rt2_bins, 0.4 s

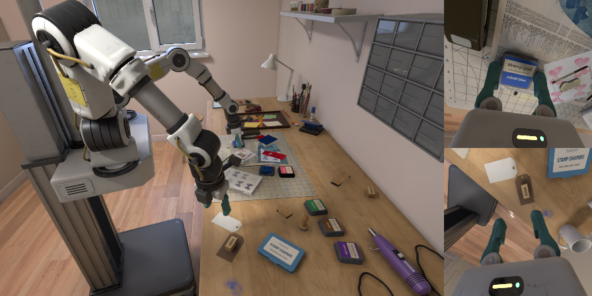R 303 -374 178, 13 12 -98, 67 -74 0, 42. L 562 180 26, 17 -3 -98, -18 -98 0, 57. Camera 203 -833 627, 22 83 -51, 96 -29 -5

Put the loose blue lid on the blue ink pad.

0 128 128 128 128 128 128 105 131 106 163 128 128 121 92
